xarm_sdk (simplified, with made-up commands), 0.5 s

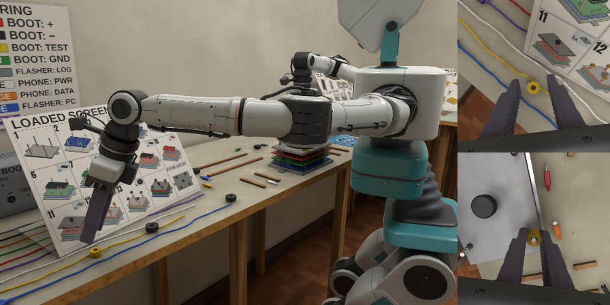R 347 -145 98, 0 0 -100, 76 -64 0, 20. L 548 659 57, 33 17 -93, 46 -89 0, 40. Base. Camera 41 1080 390, 42 -86 -28, -90 -44 -1
right.set_servo_cartesian([347.4, -144.7, 98.0, 179.9, -0.1, 49.9])
right.set_gripper_position(134)
left.set_servo_cartesian([547.6, 659.1, 57.0, 179.9, -21.9, 27.5])
left.set_gripper_position(267)
base.move(0.0, 0.0, 0.0)

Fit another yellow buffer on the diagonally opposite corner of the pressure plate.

right.set_servo_cartesian([347.5, -144.5, 88.2, 179.9, -0.2, 49.9])
right.set_gripper_position(227)
left.set_servo_cartesian([547.5, 659.1, 57.0, 180.0, -21.9, 27.5])
